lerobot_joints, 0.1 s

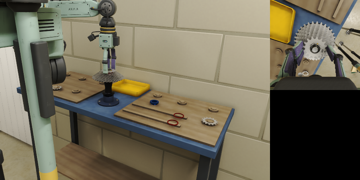R joints -72 110 69 127 -119 -93 9, 566 11 165, 0 0 -100, -93 -36 0, 67. Torso joints 618. Base. Camera -208 -580 424, 81 47 -35, 51 -86 3
{"j1.pos": -71.8, "j2.pos": 110.0, "j3.pos": 68.8, "j4.pos": 127.5, "j5.pos": -118.6, "j6.pos": -93.5, "j7.pos": 8.9, "grip.pos": 56, "t1.pos": 618.1, "forward.pos": 0.0, "left.pos": 0.0, "turn_left.pos": 0.0}

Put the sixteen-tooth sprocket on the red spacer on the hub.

{"j1.pos": -71.8, "j2.pos": 109.7, "j3.pos": 69.3, "j4.pos": 127.9, "j5.pos": -118.0, "j6.pos": -93.1, "j7.pos": 8.6, "grip.pos": 68, "t1.pos": 618.2, "forward.pos": 0.0, "left.pos": 0.0, "turn_left.pos": 0.0}
